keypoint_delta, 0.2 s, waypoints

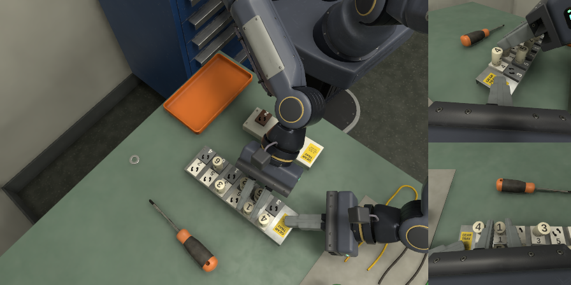R 23 671 169, -40 72 -57, -83 -1 56, 20. L 109 701 144, -87 47 14, 16 1 99, 0. Camera 737, -6 91 42, 100 7 0

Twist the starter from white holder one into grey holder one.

R475500512536501494563501460 L500505501504506503503506494
